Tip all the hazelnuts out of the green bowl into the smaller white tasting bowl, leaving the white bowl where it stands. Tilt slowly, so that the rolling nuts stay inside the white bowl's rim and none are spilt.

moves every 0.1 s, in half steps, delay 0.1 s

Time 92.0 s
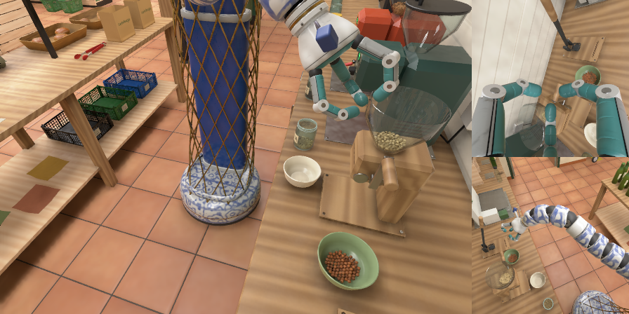C544 R550559332558565451449576541029t500477633i519512633m481512632e484530427

R505516496
hold
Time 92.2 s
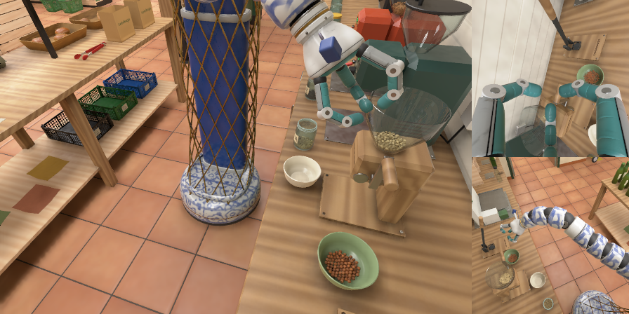C544 R551561331558565451451576542029t500477633i519512633m481512632e486529427

hold
hold
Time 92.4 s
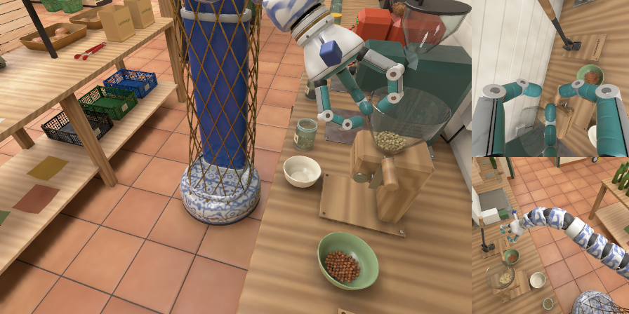C544 R551562331558565451451576542029t500477633i519512633m481512632e487529427

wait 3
R498496505
hold
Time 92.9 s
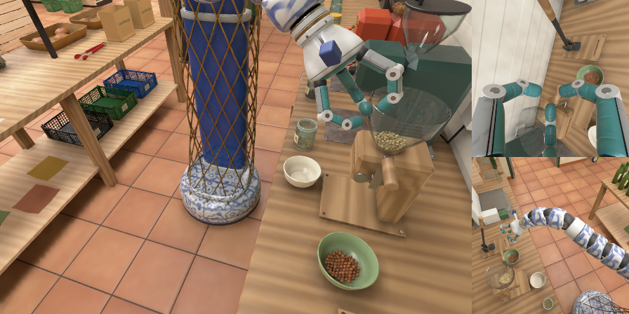C544 R551562331558565450451576542029t500477633i519512633m481512632e486530427

R498496505
hold
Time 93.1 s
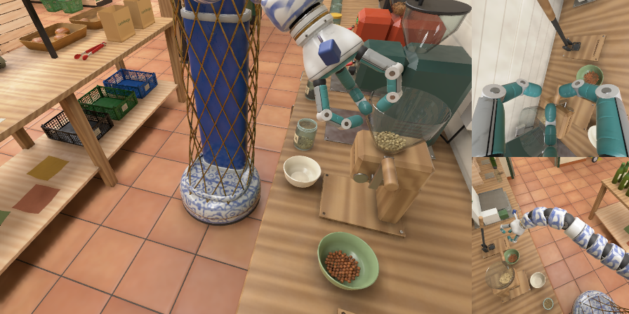C544 R551561331558565450451576542029t500477633i519512633m481512632e486530427

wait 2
R499504503e499506498
R499512503e499514498
R499522503e499524498
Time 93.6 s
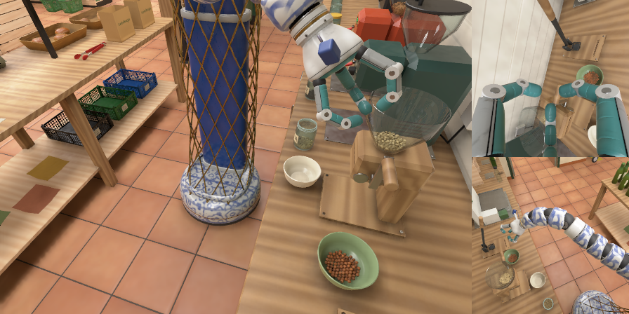C544 R551562331558565450451576542029t500477633i519512633m481512632e486530427

R499530503e500532500
R499540503e497542499
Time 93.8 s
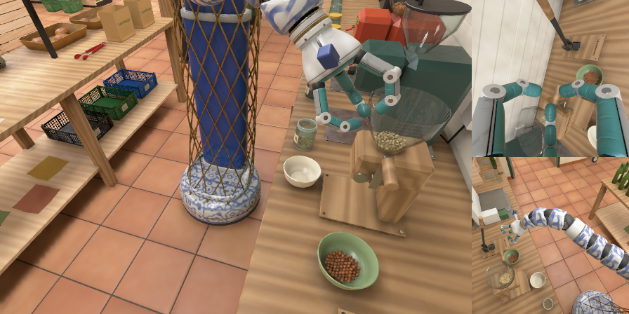C544 R551563331558565450451576542029t500477633i519512633m481512632e486532427

R499548504e498550501
R499554504e500556500
